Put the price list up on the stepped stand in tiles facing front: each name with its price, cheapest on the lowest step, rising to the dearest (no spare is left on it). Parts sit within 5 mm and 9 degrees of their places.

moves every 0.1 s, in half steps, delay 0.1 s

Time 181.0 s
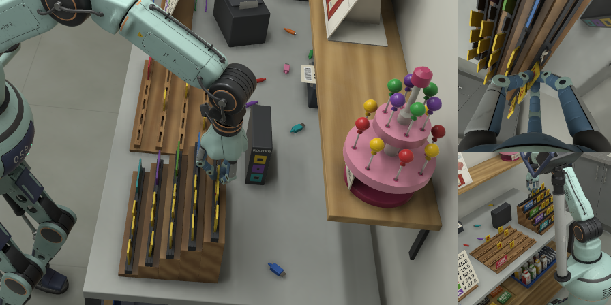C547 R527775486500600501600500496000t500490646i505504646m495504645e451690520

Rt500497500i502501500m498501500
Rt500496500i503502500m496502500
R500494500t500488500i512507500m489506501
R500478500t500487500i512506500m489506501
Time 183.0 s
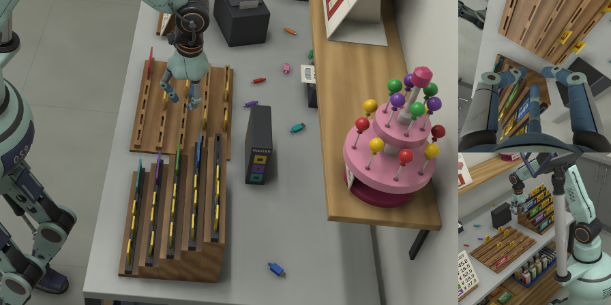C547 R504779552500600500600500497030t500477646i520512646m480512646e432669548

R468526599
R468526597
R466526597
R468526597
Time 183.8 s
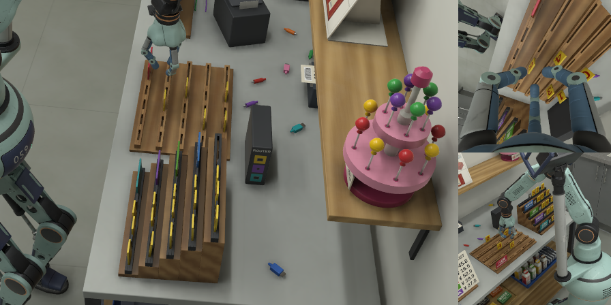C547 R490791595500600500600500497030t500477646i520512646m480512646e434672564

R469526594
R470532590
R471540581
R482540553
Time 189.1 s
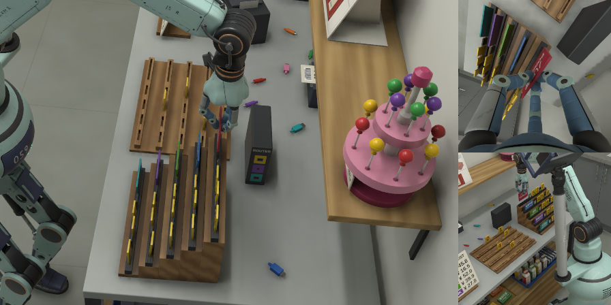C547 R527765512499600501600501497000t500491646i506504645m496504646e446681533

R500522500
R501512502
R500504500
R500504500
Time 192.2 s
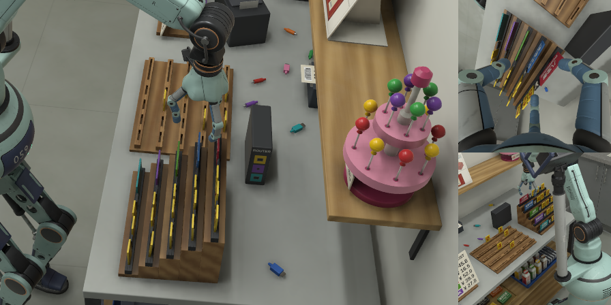C547 R510757512499600501600501497089t500447646i545526647m454526646e431670535

R403456503
R421464502
R446476501
R475488499
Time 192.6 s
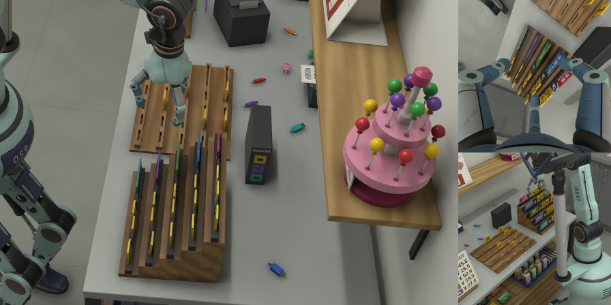C547 R493750513500600501600500496089t500447646i546526647m454526646e415662539

hold
R500500500
hold
hold
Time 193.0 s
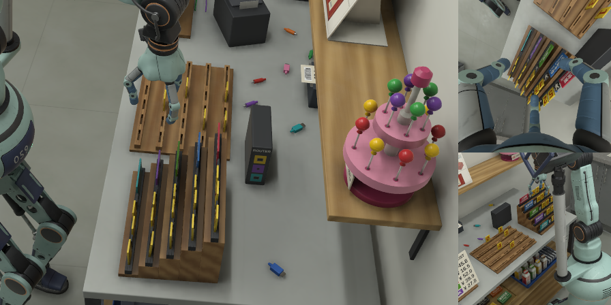C547 R492749513499600501600501496089t500447646i546526647m454526646e414662539

hold
hold
hold
hold
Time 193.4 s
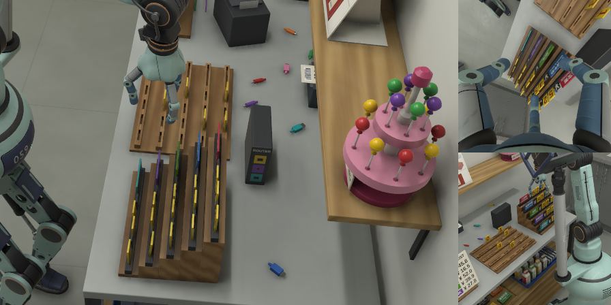C547 R492749513499600501600501497089t500447646i546526647m454526646e414662539

hold
hold
hold
hold
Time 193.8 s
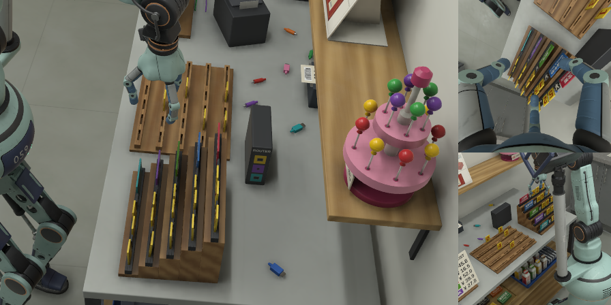C547 R492749513499600501600501497089t500447646i546526647m454526646e414662539

done
